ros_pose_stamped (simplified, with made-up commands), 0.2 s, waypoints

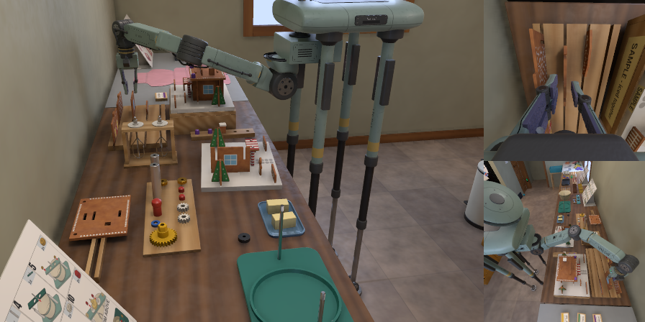R 794 -266 134, 0 0 -100, -100 6 0, 24. Base. Camera 745 1558 678, -21 -87 -45, -97 23 1
pose: {position: {x: 0.7938, y: -0.2663, z: 0.1341}, orientation: {x: 0.686, y: -0.728, z: -0.002, w: 0.000}}
gripper: {position: 0.0240}
base: {forward: 0.0000, left: 0.0000, turn_left: 0.000}

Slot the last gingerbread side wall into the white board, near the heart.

pose: {position: {x: 0.7925, y: -0.2695, z: 0.1160}, orientation: {x: 0.685, y: -0.728, z: -0.001, w: 0.001}}
base: {forward: 0.0000, left: -0.0002, turn_left: 0.000}
